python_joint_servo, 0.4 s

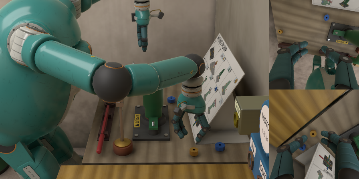R joints 90 64 -73 96 87 -80 -94, 524 -228 83, 0 0 -100, -83 56 0, 36, tips 0 -27 145, 12 26 146, -12 26 146. L joints 102 79 -63 132 -76 93 -4, 366 199 231, 0 2 -100, 13 -99 -2, 37, tips 0 29 145, 12 -25 146, -12 -25 147. Torso joints 425. Base. Camera 437 -1281 757, -7 90 -44, 100 6 -4
right.servo_j([1.565, 1.122, -1.271, 1.676, 1.510, -1.403, -1.640])
right.gripper.move(0.036)
right.move_thumb(0.000, -0.027, 0.145)
right.move_index(0.012, 0.026, 0.146)
right.move_middle(-0.012, 0.026, 0.146)
left.servo_j([1.780, 1.372, -1.096, 2.305, -1.326, 1.619, -0.077])
left.gripper.move(0.037)
left.move_thumb(0.000, 0.029, 0.145)
left.move_index(0.012, -0.025, 0.146)
left.move_middle(-0.012, -0.025, 0.147)
torso.move(0.425)
base.move(0.000, 0.000, 0.000)

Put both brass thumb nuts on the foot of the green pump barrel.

right.servo_j([1.549, 1.085, -1.282, 1.625, 1.480, -1.377, -1.729])
right.gripper.move(0.037)
right.move_index(0.012, 0.027, 0.146)
right.move_middle(-0.012, 0.027, 0.146)
left.servo_j([1.558, 1.632, -1.117, 2.370, -1.445, 1.462, -0.268])
left.move_thumb(0.000, 0.028, 0.145)
left.move_index(0.012, -0.027, 0.146)
left.move_middle(-0.012, -0.027, 0.146)
